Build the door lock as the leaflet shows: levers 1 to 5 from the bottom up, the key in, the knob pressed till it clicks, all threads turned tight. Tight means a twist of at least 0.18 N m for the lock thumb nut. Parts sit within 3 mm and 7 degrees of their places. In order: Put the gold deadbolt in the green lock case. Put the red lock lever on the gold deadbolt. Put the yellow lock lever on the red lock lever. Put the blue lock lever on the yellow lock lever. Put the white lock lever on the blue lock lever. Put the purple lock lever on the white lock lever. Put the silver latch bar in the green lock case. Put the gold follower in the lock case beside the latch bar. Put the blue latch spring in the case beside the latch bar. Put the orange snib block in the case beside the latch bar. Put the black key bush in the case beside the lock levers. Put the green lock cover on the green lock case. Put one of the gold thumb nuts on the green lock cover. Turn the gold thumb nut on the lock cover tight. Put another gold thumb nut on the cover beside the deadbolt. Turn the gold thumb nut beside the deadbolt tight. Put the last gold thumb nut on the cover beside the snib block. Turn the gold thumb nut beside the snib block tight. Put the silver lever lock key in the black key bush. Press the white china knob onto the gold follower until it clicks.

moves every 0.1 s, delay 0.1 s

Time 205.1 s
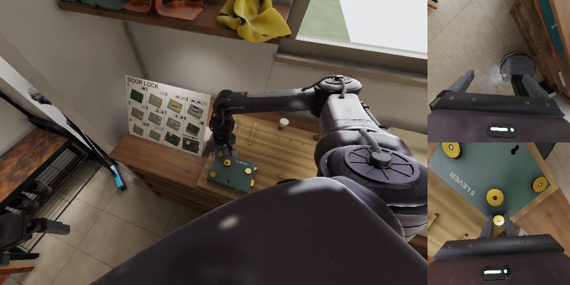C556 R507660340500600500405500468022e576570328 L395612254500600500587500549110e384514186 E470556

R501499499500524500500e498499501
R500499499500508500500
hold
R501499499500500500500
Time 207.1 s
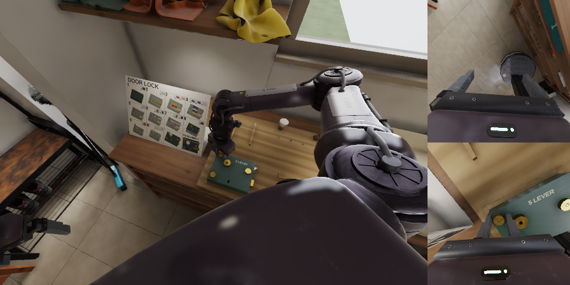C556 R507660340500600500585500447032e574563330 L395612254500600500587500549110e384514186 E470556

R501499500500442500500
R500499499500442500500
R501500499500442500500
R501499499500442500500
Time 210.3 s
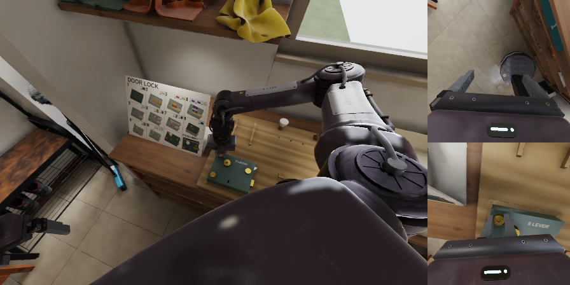C556 R507661340500600500596500471022e574562330 L395612254500600500587500549110e384514186 E470556

R500499499500558500500
R500499499500558500500
R500499499500558500500
R500499499500558500500e498503500
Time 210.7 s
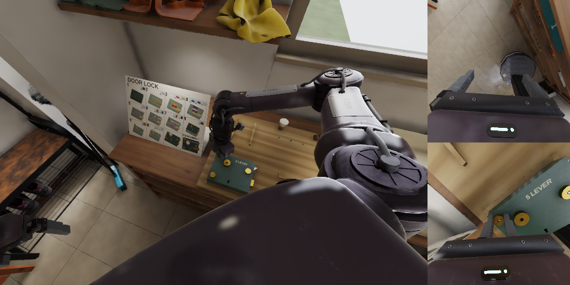C556 R507661340500600500538500408022e575566329 L395612254500600500587500549110e384514186 E470556

R500499499500558500500
R500499499500558500500
R500499499500558500500
R500499499500558500500
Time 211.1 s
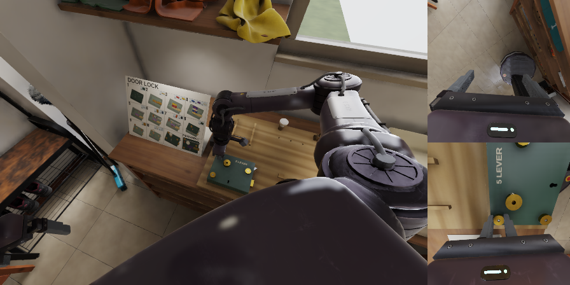C556 R507661340500600500452500412022e575568329 L395612254500600500587500549110e384514186 E470556

R500499499500558500500
R500499499500556500500e499503500
R500499499500550500500
R500499499500541500510
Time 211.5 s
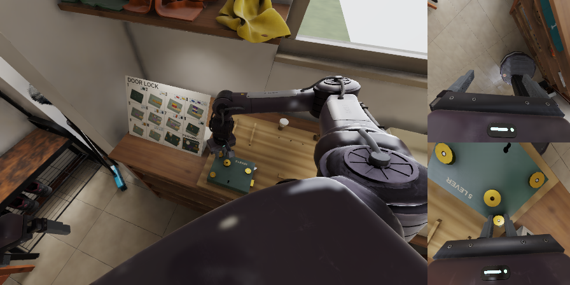C556 R507661340500600500403500476022e575570328 L395612254500600500587500549110e384514186 E470556

R500499499500524500500
R500499499500508500500
hold
R501499499500500500500
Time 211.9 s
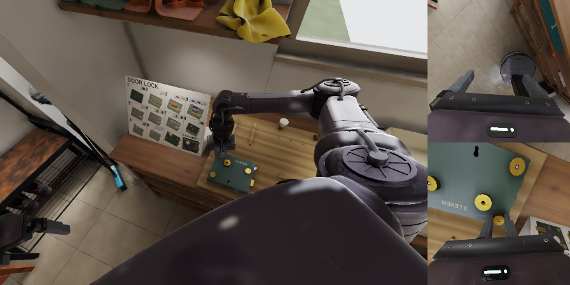C556 R506660340500600500400500498032e576570328 L395612255500600500587500549110e384514186 E470556

hold
R501499499500497500500
R501499499500483500500
R501500499500468500500
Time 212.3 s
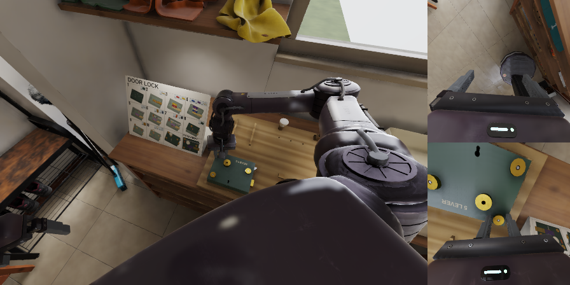C556 R507660340500600500401500486032e576570328 L395612255500600500587500549110e384514186 E470556

R501500499500456500500e496494503
R501499500500448500500
R500499500500445500500
R501500499500445500500
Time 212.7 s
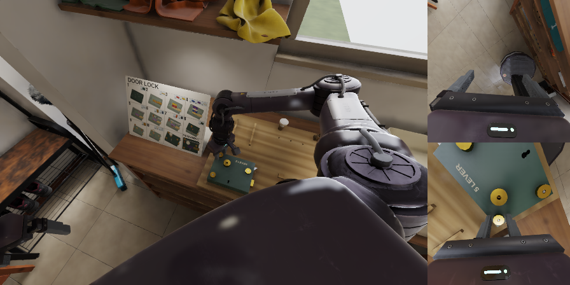C556 R507661340500600500437500423032e575568329 L395612255500600500587500549110e384514186 E470556

R501499499500445500500
R501499499500445500500
R500500499500445500500e497494503
R500500499500445500500
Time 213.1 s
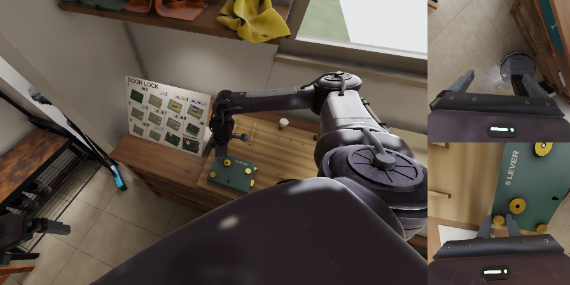C556 R507661340500600500516500401032e575566329 L395612255500600500587500549110e384514186 E470556

R500499500500444500500
R501499499500444500500
R501499499500445500500e496493503
R501499500500446500500
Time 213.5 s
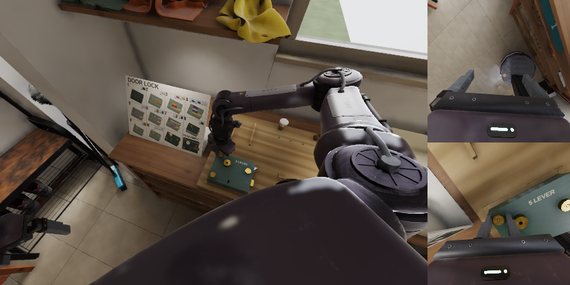C556 R507661340501600500585499447032e574564330 L395612255500600500587500549110e384514186 E470556

R500499499500452500500
R501500499500461501480
R501500499500477501500
hold
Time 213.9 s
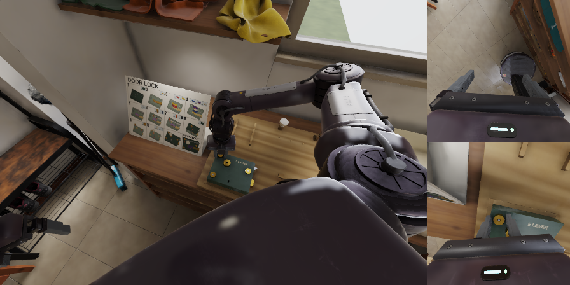C556 R507661340500600500600500502032e574562331 L395612255500600500587500549110e384514186 E470556

hold
hold
hold
R500499500500503500500
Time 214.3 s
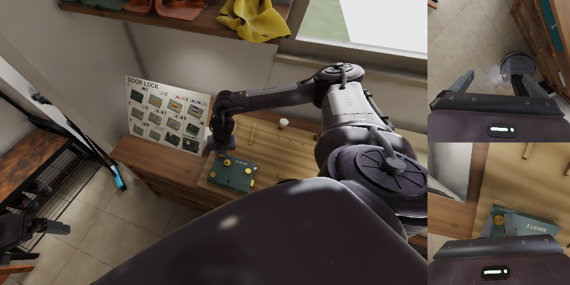C556 R507661340500600500600500502022e574562331 L395612255500600500587500549110e384514186 E470556

R500499500500517500500
R500499500500533500500e497500501
R501499500500545500500
R501499500500552500500
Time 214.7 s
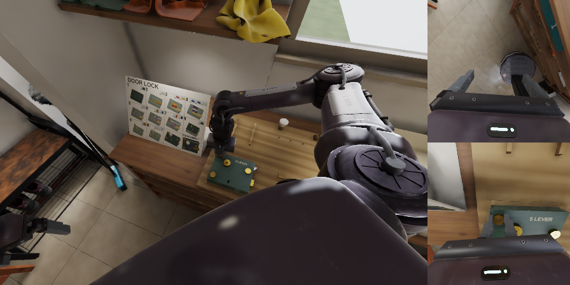C556 R507661340500600500591500459022e574563330 L395612255500600500587500549110e384514186 E470556

R501499500500555500500
R501499500500556500500
R501499500500557500500
R501499499500557500500e497504500
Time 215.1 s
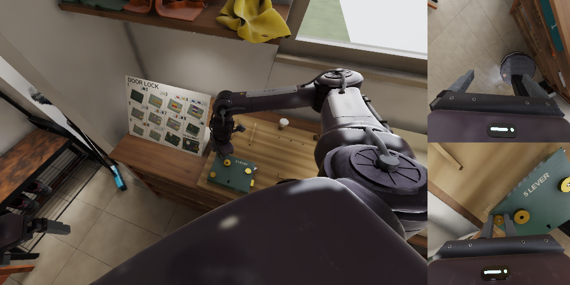C556 R507661340500600500529500404022e575566329 L395612255500600500587500549110e384514186 E470556

R501499499500556500500
R501499499500554500500
R501499499500549500500
R501499499500540500500
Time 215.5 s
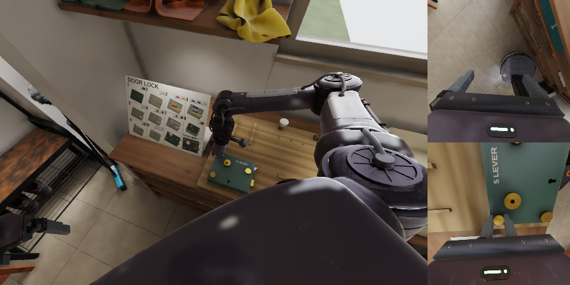C556 R507661340500600500450500413022e575568329 L395612254500600500587500549110e384514186 E470556

R501499499500523500500
R501499499500508500500
hold
hold
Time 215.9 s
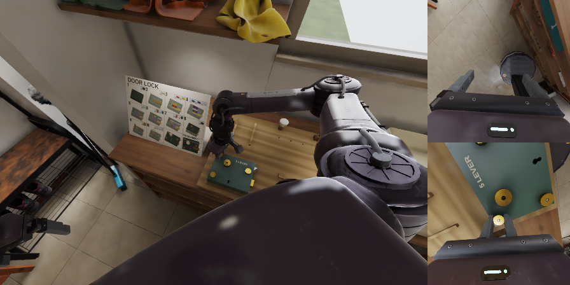C556 R507661340500600500434500425022e576569328 L395612254500600500587500549110e384514186 E470556

R501499499500506500500
R501499499500511500500
R501499499500513500500
R501499499500513500500
